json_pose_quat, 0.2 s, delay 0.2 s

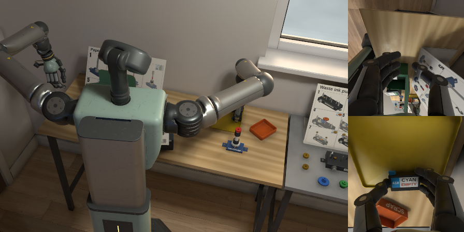R 550 -481 31, 1 0 -100, 100 -8 1, 62, tips 0 -43 145, 23 28 146, 0 37 147, -23 36 147. L 513 407 185, -5 -26 -97, 98 -18 0, 24, tips 0 22 145, 23 -20 146, 0 -20 146, -23 -20 146. Base. Camera -951 -254 1430, 72 5 -69, 9 -100 2
{"right": {"position": [0.550, -0.481, 0.031], "rotation": [0.005, 0.734, 0.679, 0.005], "gripper": 0.062, "thumb": [0.000, -0.043, 0.145], "index": [0.023, 0.028, 0.146], "middle": [0.000, 0.037, 0.147], "ring": [-0.023, 0.036, 0.147]}, "left": {"position": [0.513, 0.407, 0.185], "rotation": [0.084, 0.762, 0.634, -0.102], "gripper": 0.024, "thumb": [0.000, 0.022, 0.145], "index": [0.023, -0.020, 0.146], "middle": [0.000, -0.020, 0.146], "ring": [-0.023, -0.020, 0.146]}, "base": [0.000, 0.000, 0.000]}

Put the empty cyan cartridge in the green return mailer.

{"right": {"position": [0.544, -0.473, 0.067], "rotation": [0.004, 0.734, 0.679, 0.005], "gripper": 0.048, "thumb": [0.000, -0.027, 0.143], "index": [0.023, 0.029, 0.146], "middle": [0.000, 0.023, 0.145], "ring": [-0.023, 0.023, 0.145]}, "left": {"index": [0.023, -0.020, 0.147], "middle": [0.000, -0.020, 0.147], "ring": [-0.023, -0.020, 0.147]}}
